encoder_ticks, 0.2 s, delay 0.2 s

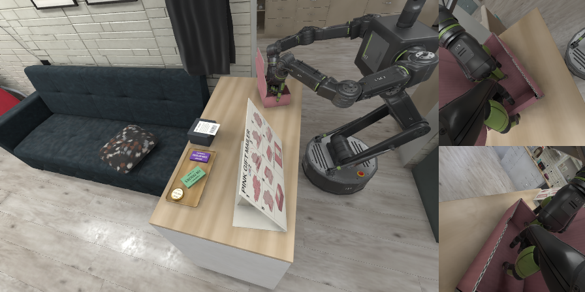R joints 78 23 -74 68 101 -68 -58, 566 -37 18, 15 1 -99, -7 100 0, 20, tips 14 23 124, 15 71 125, 6 43 74, -10 40 66, -21 39 59. L joints 83 20 -73 71 81 -84 -37, 566 82 45, 11 38 -92, -13 92 36, 11, tips 14 -28 123, 15 -63 124, 7 -45 63, -10 -43 56, -22 -42 51. Torso joints 363. Base. Camera 768 1011 761, 12 -65 -75, -99 -2 -13
2934,2311,1212,2825,3192,1275,1389,20,14,23,124,15,71,125,6,43,74,-10,40,66,-21,39,59,2993,2276,1215,2856,2974,1093,1623,11,14,-28,123,15,-63,124,7,-45,63,-10,-43,56,-22,-42,51,363,0,0,2048

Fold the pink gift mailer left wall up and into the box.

2920,2311,1211,2816,3195,1279,1375,30,19,13,125,15,72,126,6,43,74,-10,40,65,-21,39,59,2981,2304,1217,2870,3002,1120,1601,0,18,-55,114,19,-39,115,7,-45,63,-10,-43,56,-21,-41,52,363,0,0,2048
